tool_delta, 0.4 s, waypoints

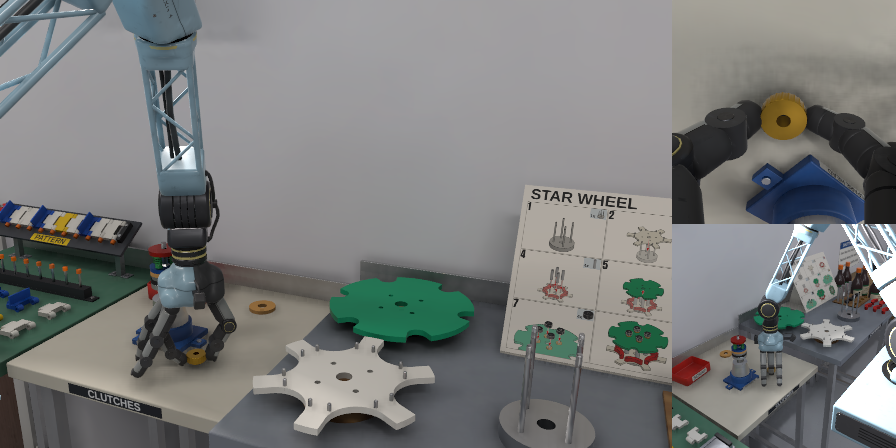R -251 565 1039, 0 100 0, -95 0 -30, 29, tips 0 -28 176, 30 102 174, 0 25 178, -30 94 176. Base. Camera 595, 0 29 96, 100 -1 0

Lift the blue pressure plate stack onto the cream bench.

R500499511500500500485t500503499i500502499m500495499r500500500 B500500500
